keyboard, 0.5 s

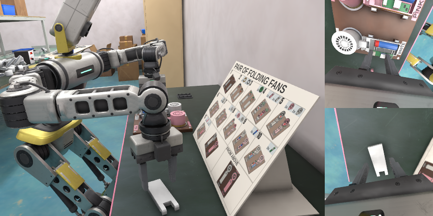R -27 360 505, 0 100 0, 92 0 40, 59. L -55 336 1029, 0 100 0, -100 0 -3, 34. Base. Camera 1155, -2 33 94, 100 5 0

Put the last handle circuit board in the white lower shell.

R> f3 s7 L> a4 f1 s6 q1 x6
